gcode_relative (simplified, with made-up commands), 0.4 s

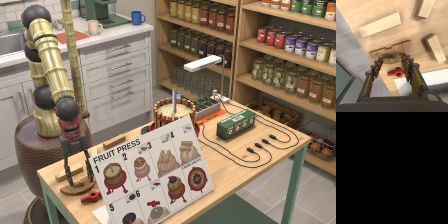R 533 -125 50, 19 -6 -98, 30 96 0, 59. Base. Camera 1558 -581 948, -65 57 -50, 66 75 -1

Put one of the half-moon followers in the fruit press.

G91 G1 X2.0 Y-0.8 Z-7.8
